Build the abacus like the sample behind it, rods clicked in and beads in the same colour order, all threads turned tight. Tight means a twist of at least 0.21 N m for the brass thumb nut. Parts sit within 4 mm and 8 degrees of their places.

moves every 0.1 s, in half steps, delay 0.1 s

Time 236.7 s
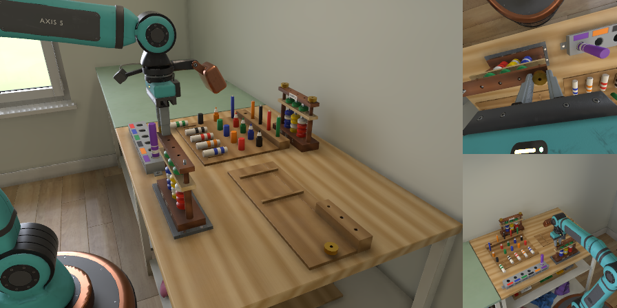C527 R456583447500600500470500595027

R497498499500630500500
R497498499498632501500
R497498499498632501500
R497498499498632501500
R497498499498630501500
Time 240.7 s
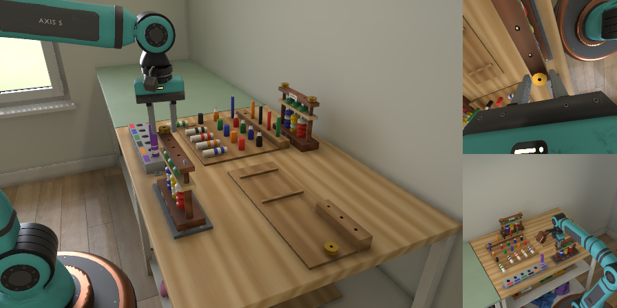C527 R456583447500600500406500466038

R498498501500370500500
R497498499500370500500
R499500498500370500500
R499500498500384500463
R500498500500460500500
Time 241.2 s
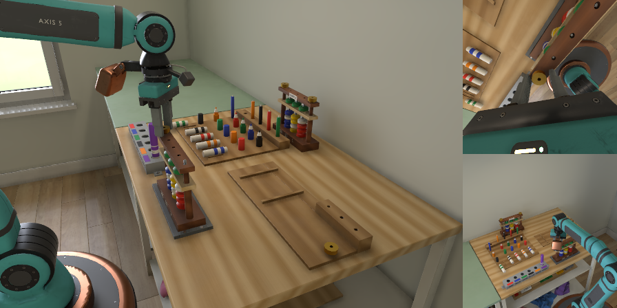C527 R456583447500600500480500402038

R498498501498548501500
R497498499498610501500
R497498499500628500500
R497498499500632500500
R497498499500632500500
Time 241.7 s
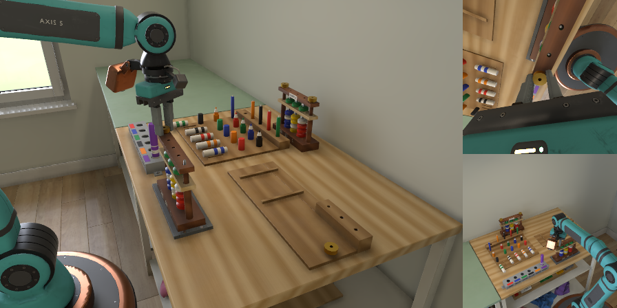C527 R456584447500600500438500422026

R497498499500632500500
R497498499500630500500
R497498499500630500500
R497498499500630500500
R497498499500630500500
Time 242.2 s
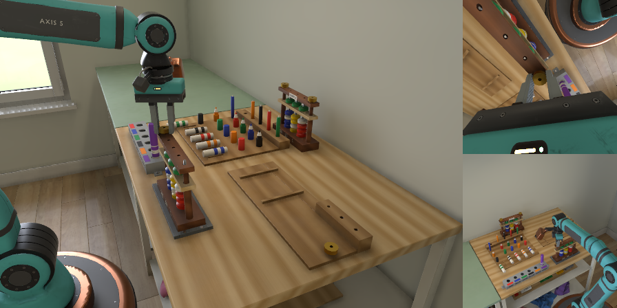C527 R456584447500600500401500513025

R497498499500630500500
R497498499500632500500
R497498499500632500500
R497498499500630500500
R497498499500630500500
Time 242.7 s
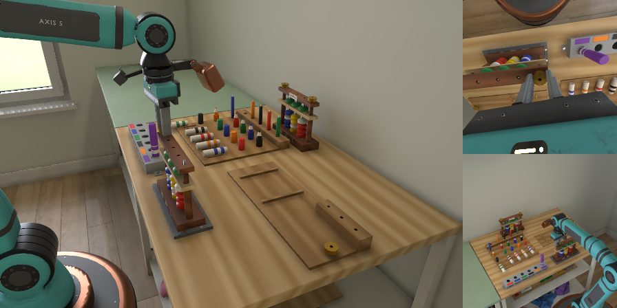C527 R456584447500600500461500592025

R497498499500630500500
R497498499500630500500
R497498499500630500500
R497498499500632500500
R498498501501632502500
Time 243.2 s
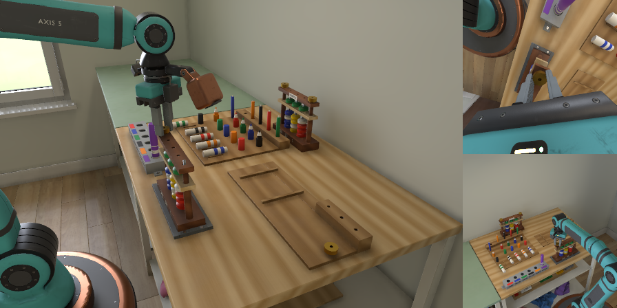C527 R456584447501600500558499581025

R498498501501630502500
R498498501501630502500
R497498499500630500500
R497498499500630500500
R497498499501630502500
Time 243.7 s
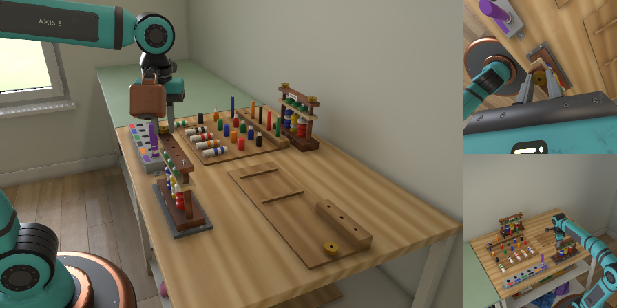C527 R456584447501600500600499492025

R498498501501632502500
R498498501501624502500
R497498499501586502500
hold
R497498499500510500500
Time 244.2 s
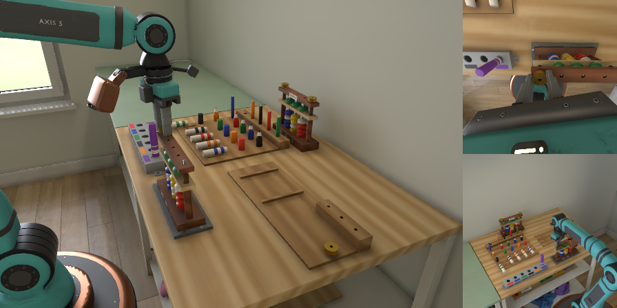C527 R456584447500600500558500418025

hold
hold
R497498499500454500512
R497498499500408500500
R499498498500376500500
R500498500500370500500
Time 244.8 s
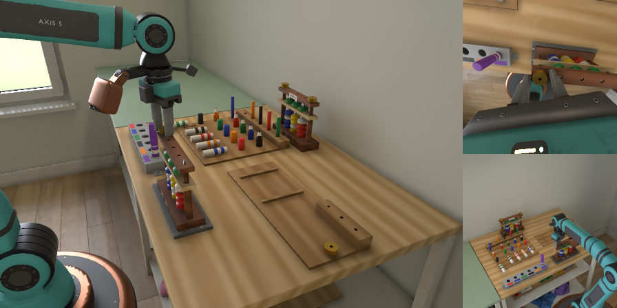C527 R456584447500600500575500434037

R500498500500370500500
R498498501500370500500
R497498499499370498500
R497498499499368498500
R497498499499368498500
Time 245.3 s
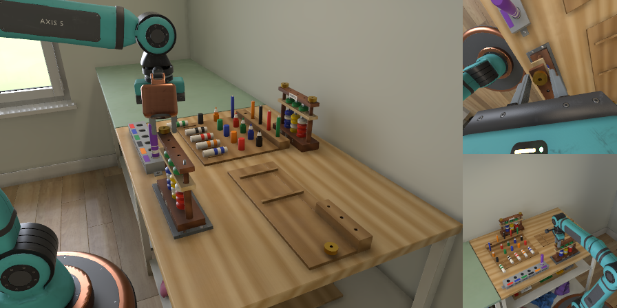C527 R456584447499600500596500529037

R497498499500370500500
R499498498500370500500
R499498498502370499500
R497498499502370499500
R497498499502370499500
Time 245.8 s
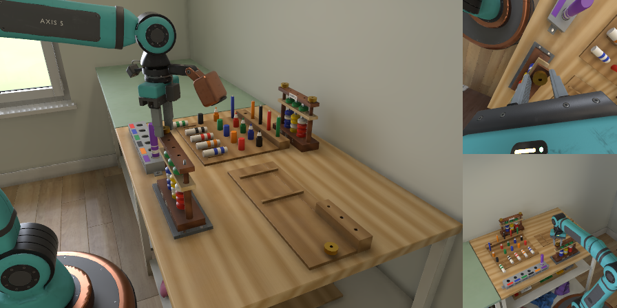C527 R456584447500600500524501597037

R498498501500370500500
R500498500500370500500
R499498498500370500500
R499498498502370499500
R497498499503370501500
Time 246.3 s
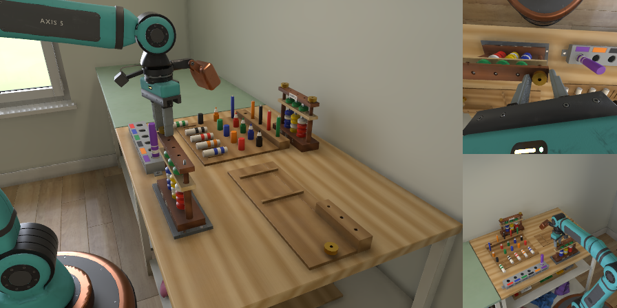C527 R456584447500600499430500571037

R497498499501368502500
R497498499500368500500
R499496498500370500500
R499496498500370500500
R500498500501370502500
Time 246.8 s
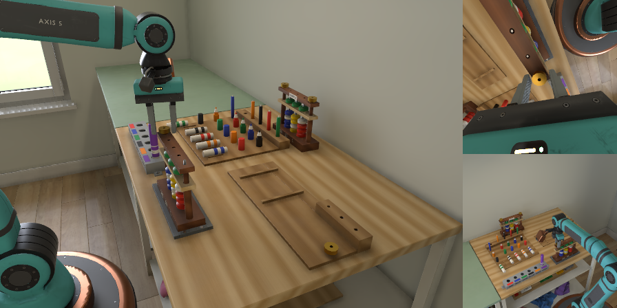C527 R456584447500600500403500476037

R498498501501370502500
R498498501500370500500
R497498499500370500500
R497498499500384500463
R499498498498460501500
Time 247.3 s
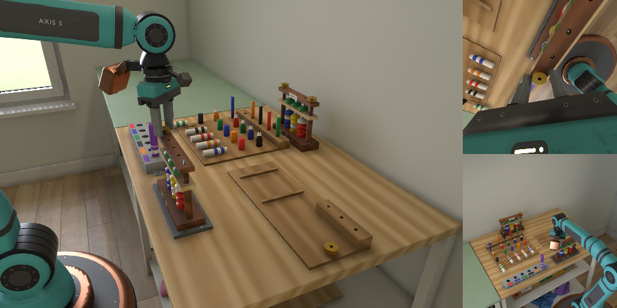C527 R456583447500600500470500405037

R500498500498548501500
R499498498498610501500
R497498499500630500500
R497498499500632500500
R497498499500632500500
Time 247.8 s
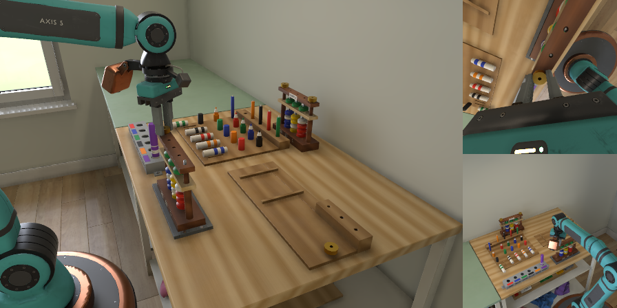C527 R456583447500600500446500416025

R497498499500630500500
R497498499500630500500
R497498499500630500500
R497498499500630500500
R497498497500630500500
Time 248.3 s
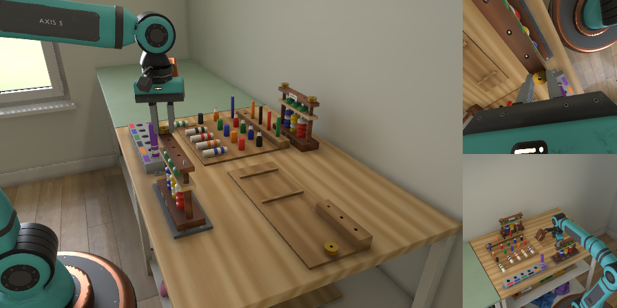C527 R456583447500600500400500503025

R497498497500630500500
R497500499500632500500
R497500499501632502500
R497500499501630502500
R497500499501630502500
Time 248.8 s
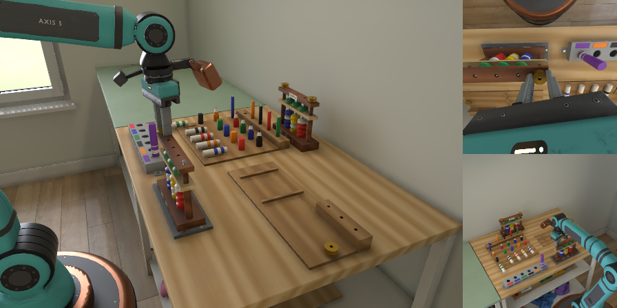C527 R456583447500600500451500587025

R497500499500630500500
R496500499500632500500
R496500501500630500500
R498500501499630503500
R498500501499630503500
